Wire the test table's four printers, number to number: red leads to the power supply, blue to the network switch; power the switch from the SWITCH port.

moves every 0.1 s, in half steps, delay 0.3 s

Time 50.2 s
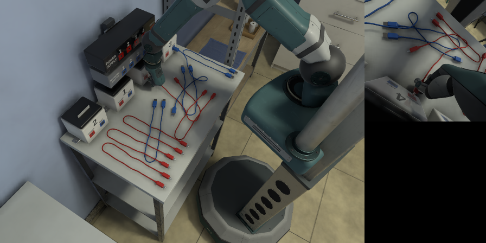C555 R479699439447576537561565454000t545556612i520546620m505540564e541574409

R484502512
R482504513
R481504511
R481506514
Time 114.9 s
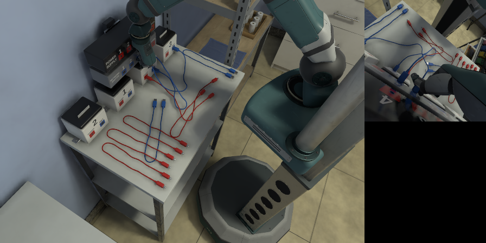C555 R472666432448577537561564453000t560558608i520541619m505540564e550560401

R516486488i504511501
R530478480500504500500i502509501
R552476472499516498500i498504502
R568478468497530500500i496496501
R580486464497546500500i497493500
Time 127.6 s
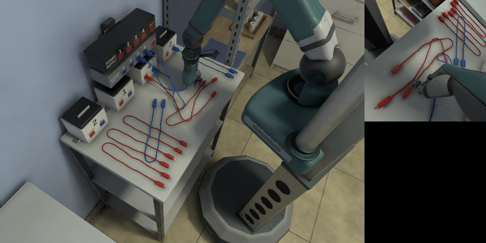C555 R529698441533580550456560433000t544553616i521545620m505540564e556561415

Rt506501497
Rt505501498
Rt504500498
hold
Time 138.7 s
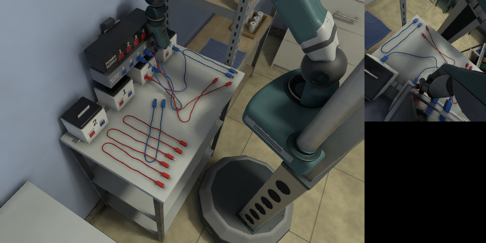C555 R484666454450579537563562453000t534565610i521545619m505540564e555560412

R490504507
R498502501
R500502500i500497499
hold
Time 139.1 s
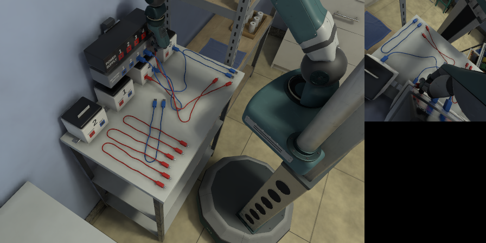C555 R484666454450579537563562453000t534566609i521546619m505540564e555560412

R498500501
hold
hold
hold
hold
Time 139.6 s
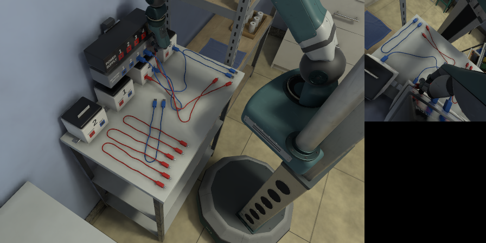C555 R484666454450578537563562453000t535565610i521545619m505540564e555559411

hold
hold
hold
hold
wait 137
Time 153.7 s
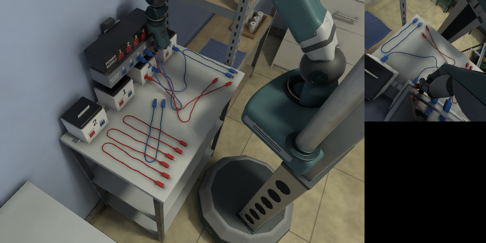C555 R484666454450578537563562453000t535565609i521545619m505540564e555559411

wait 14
R502500499
R504502499
R511502495
R519504491
R526506488
R532510489500502500500
R539516492
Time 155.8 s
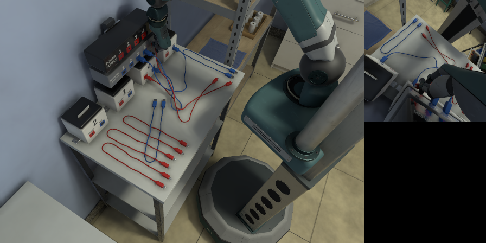C555 R485667454450578537563562453000t535565610i521545619m505540564e556558411

R544520495500504500500
R548524497500504500500
R550528498500506500500
R552532499500506500500
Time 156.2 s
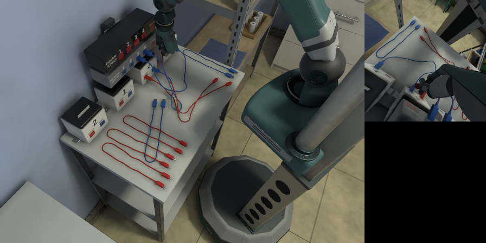C555 R492669452450578537562562453000t535565610i521545619m505540564e559556410

R553534501500508500500
R554536506500508500500
R554538506500508500500
R555540507499508498500
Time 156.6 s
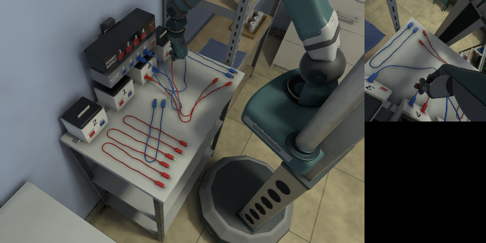C555 R502675452451578540560563450000t535565610i521545619m505540564e562554411

R554542510499510498500
R553544511500510500500
R553544511500510500500
R547540510500510500500
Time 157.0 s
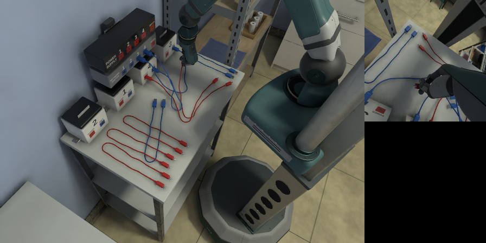C555 R512682453453578542557563447000t535565610i521545619m505540564e563554414

R540538511500510500500
R534538510500508500500
R530536510500506500500
R524532510500506500500
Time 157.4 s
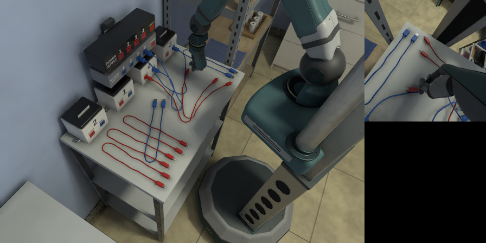C555 R524692456457578546553563443000t535565610i521545619m505540564e563556419

R520528507500506500500
R515520507
R511514505500502500500
R507508502
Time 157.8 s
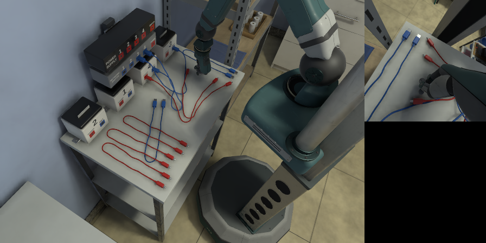C555 R529699458459578548550563440000t535565610i521545619m505540564e562560423

hold
hold
hold
R493498498499508498500
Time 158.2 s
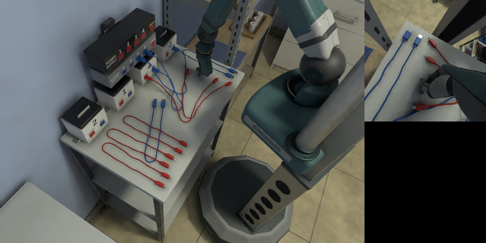C555 R531702459460578548549563440000t535565610i521545619m505540564e562562426

R486498495499516498500
R472496493497532500500
R461492491498546501500
R452490488497558500500
R447490489497564500500
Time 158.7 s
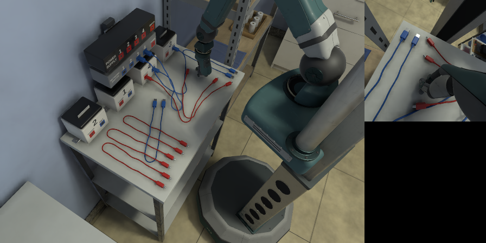C555 R530702459463578550546562437000t535565610i521545619m505540564e561563425

R447490492497570500500
R451492491499568498500
R460494492499558498500
R469494495500546500500
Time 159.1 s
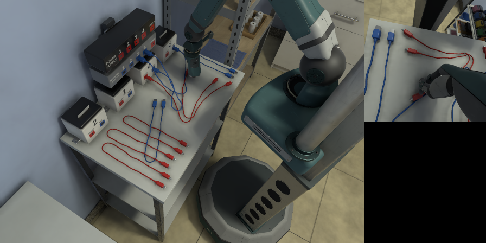C555 R523700457481579558523561424000t535565610i521545619m505540564e556564422

R482496499500530500500
R492498499500514500500
hold
hold
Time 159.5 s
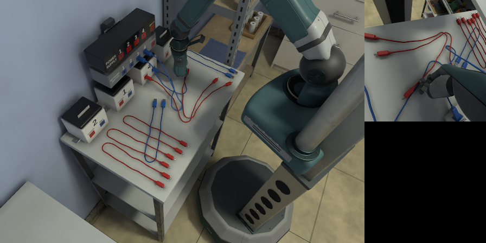C555 R514699455511580559486560421000t535565610i521545619m505540564e552567420

hold
Rt496488509i500501501
Rt501488508
Rt501489507
Rt503493504
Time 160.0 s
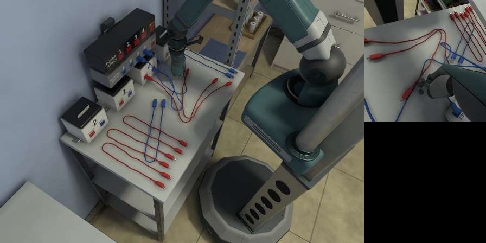C555 R513698455514580558481560422000t535565610i521545619m505540564e552568420

Rt503497501
Rt503499500
Rt504499499
Rt506499499
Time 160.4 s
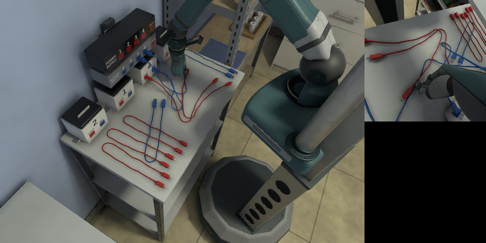C555 R513698455514580558481560422000t537554617i521545620m505540564e552568420

Rt507500498
Rt507500498
Rt507500498
Rt507501498
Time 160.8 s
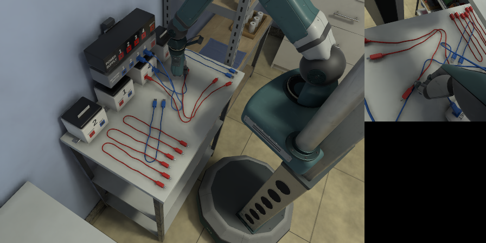C555 R513698455514580559481560422000t543553616i521545620m505540564e552568420

Rt506501498
Rt505501498
Rt505501498
Rt504501498
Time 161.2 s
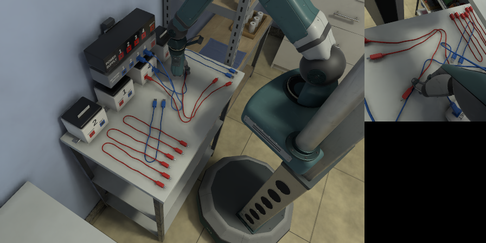C555 R513698455514580559481560422000t551552614i521545620m505540564e552568420

hold
Rt501500499
hold
Rt494499503
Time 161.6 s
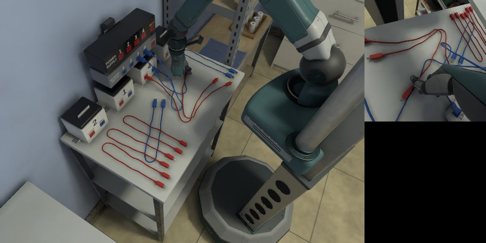C555 R513698455514580559481560422000t558554612i521545620m505540564e552568420

Rt501500500
Rt502500499
hold
hold
hold
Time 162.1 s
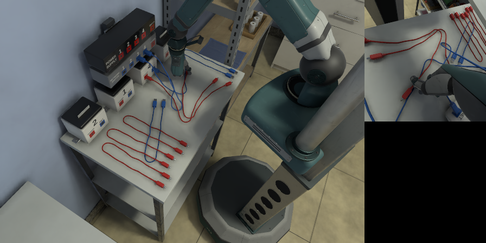C555 R513698455514580559481560422000t556553612i521545620m505540564e552568420

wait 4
R503504510500502500500
R505508521
R509516533500504500500
R510522537
R508526529500502500500
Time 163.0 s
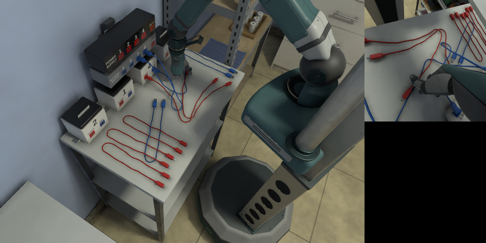C555 R514699456514580558481560423000t560554610i521545620m505540564e552568420

R503524515
R502516503
R500508500
R506504498
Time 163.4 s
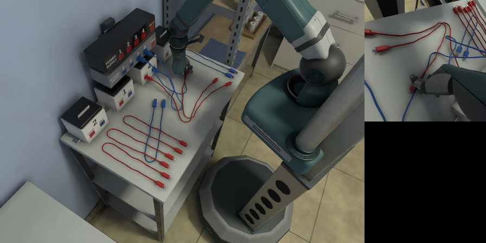C555 R515703462516580558479560423000t560554610i521545620m505540564e551572425

R510502497
R515500497
R515500497
R514500495
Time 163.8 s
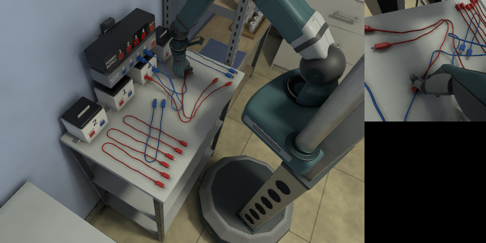C555 R516705463516580558479560423000t560554610i521545620m505540564e551574426

R510500497
R506502498
R502504499
hold
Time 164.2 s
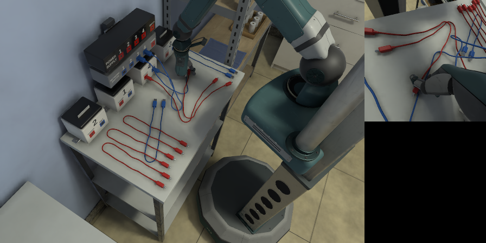C555 R519705462516580558479560423000t560554610i521545620m505540564e552572426

hold
hold
Rt477511499
hold
